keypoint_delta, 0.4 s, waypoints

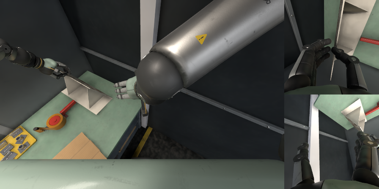R -32 374 297, -25 75 61, -95 -5 -32, 126, tips 0 -75 145, 23 74 147, 0 74 147, -23 74 147. L -491 519 528, 25 86 44, -44 50 -75, 1, tips 0 8 144, 23 -10 146, 0 -10 146, -23 -10 146. Base. Head 0 55. Camera 821, 0 82 57, 100 0 0

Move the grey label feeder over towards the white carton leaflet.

R501499500t500500500i500500500m500500500r500500500 L487448479491512479513488517t500515501i500487500m500487500r500487500 B500500499
